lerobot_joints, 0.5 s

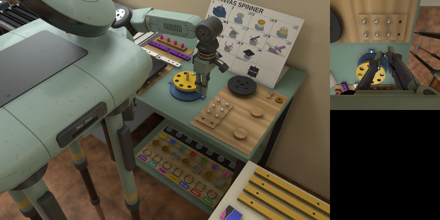R joints -43 105 66 127 63 99 1, 536 -144 107, 0 -1 -100, -100 1 0, 14. Torso joints 618. Base. Camera -212 -548 836, 55 44 -71, 61 -79 -1
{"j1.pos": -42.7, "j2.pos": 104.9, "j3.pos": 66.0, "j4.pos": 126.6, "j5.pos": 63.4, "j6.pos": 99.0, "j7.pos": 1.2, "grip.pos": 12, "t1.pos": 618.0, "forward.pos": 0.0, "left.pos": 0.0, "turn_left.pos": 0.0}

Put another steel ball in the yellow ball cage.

{"j1.pos": -56.7, "j2.pos": 107.1, "j3.pos": 66.2, "j4.pos": 118.9, "j5.pos": 63.1, "j6.pos": 101.2, "j7.pos": 21.9, "grip.pos": 10, "t1.pos": 617.7, "forward.pos": -0.1, "left.pos": 0.1, "turn_left.pos": 0.0}
